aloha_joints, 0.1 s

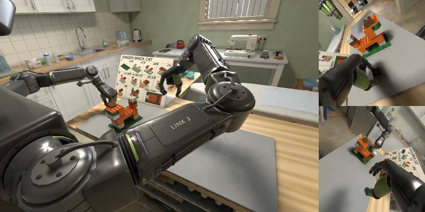R joints 95 33 -77 69 118 -84 -53, 539 -121 196, -1 1 -100, -3 100 1, 46, tips 15 16 124, 24 77 126, 6 77 125, -10 40 66, -22 39 59. L joints 83 55 -87 80 121 -71 -69, 503 262 42, -1 0 -100, -6 100 0, 14, tips 15 -27 124, 16 -68 125, 6 -45 62, -10 -42 56, -22 -42 51. Torso joints 376. Base. Camera 0 -407 490, 72 47 -51, 52 -86 -6
[1.441, 0.963, -1.518, 1.388, 2.108, -1.237, -1.210, 0.15, 0.015, -0.027, 0.124, 0.016, -0.068, 0.125, 0.006, -0.045, 0.062, -0.010, -0.042, 0.056, -0.022, -0.042, 0.051, 1.650, 0.576, -1.337, 1.198, 2.067, -1.469, -0.929, 0.48, 0.015, 0.016, 0.124, 0.024, 0.077, 0.126, 0.006, 0.077, 0.125, -0.010, 0.040, 0.066, -0.022, 0.039, 0.059, 0.376, 0.000, 0.000, 0.000]

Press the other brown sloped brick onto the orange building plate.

[1.448, 1.023, -1.536, 1.479, 2.067, -1.119, -1.050, 0.00, 0.017, -0.046, 0.118, 0.018, -0.048, 0.119, 0.006, -0.044, 0.063, -0.011, -0.042, 0.057, -0.021, -0.041, 0.052, 1.652, 0.574, -1.336, 1.196, 2.068, -1.471, -0.929, 0.48, 0.015, 0.015, 0.124, 0.024, 0.077, 0.126, 0.006, 0.078, 0.125, -0.010, 0.040, 0.065, -0.021, 0.039, 0.059, 0.375, 0.000, 0.000, 0.000]
